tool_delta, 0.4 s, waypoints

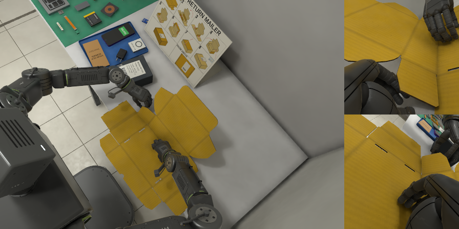R 62 1169 274, -4 100 -2, -46 0 89, 50, tips 13 8 104, 18 70 105, 4 72 104, -10 73 102, -23 75 92. L -9 1150 485, 21 95 -23, -91 27 31, 12, tips 13 -27 104, 18 -52 106, 3 -52 106, -10 -52 102, -23 -54 92. Base. Camera 1934, 10 93 36, 99 -11 0

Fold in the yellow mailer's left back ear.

R501499506500501500502t500499500i500501500m500500501r500500500l500500500 L572496494516474477499t500500500i500500500m500500500r500501500 B500500500
